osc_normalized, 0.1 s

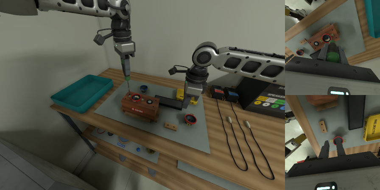R 425 -186 995, 0 -1 -100, 94 -35 1, 22. L 524 78 1102, 1 -1 -100, 89 46 1, 29. Base. Head 0 40. Camera 125 1 1294, 77 1 -64, 1 -100 0

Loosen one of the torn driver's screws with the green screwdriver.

[0.000, 0.000, 0.000, 0.000, 0.000, 0.000, 0.59, 0.000, -0.005, 0.000, -0.003, -0.001, -0.263, 1.00, 0.000, 0.000, 0.000, 0.000, 0.000]
